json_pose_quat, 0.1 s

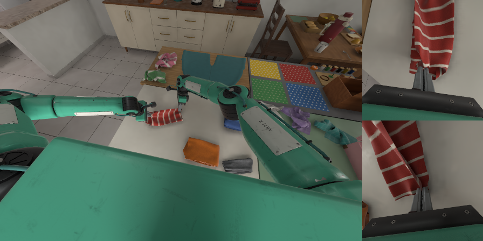R 624 134 821, -29 9 -95, 92 28 -26, 2. L 506 307 867, 40 -8 -91, -89 -24 -38, 2. Base. Head 12 58. Camera 123 18 1501, 51 11 -85, 21 -98 0
{"right": {"position": [0.624, 0.134, 0.821], "rotation": [0.147, -0.597, -0.787, 0.053], "gripper": 0.002}, "left": {"position": [0.506, 0.307, 0.867], "rotation": [0.098, -0.765, 0.608, -0.187], "gripper": 0.002}, "base": [0.000, 0.000, 0.000], "head": [0.208, 1.013]}

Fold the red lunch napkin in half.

{"right": {"position": [0.625, 0.133, 0.821], "rotation": [0.147, -0.597, -0.787, 0.054], "gripper": 0.000}, "left": {"position": [0.502, 0.307, 0.871], "rotation": [0.116, -0.761, 0.608, -0.197], "gripper": 0.000}}
